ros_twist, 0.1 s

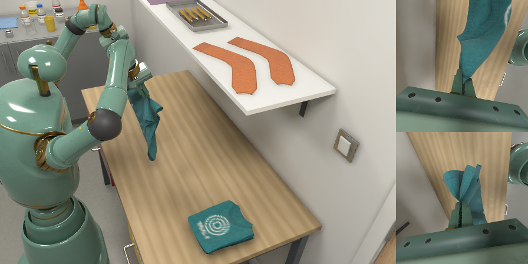R 450 -136 422, 37 11 -92, -93 0 -37, 4. L 451 134 448, 43 -8 -90, -90 7 -43, 3. Base. Camera 163 -1237 1142, 33 71 -62, 92 -40 3

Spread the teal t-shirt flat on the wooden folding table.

right_twist: {linear: {x: 0.014, y: -0.040, z: 0.029}, angular: {x: -0.31, y: -0.15, z: -0.15}}
right_gripper: {position: 0.001}
left_twist: {linear: {x: 0.005, y: 0.021, z: -0.041}, angular: {x: 0.12, y: 0.01, z: 0.26}}
left_gripper: {position: 0.000}
cmd_vel: {linear: {x: 0.000, y: 0.000}, angular: {z: 0.00}}
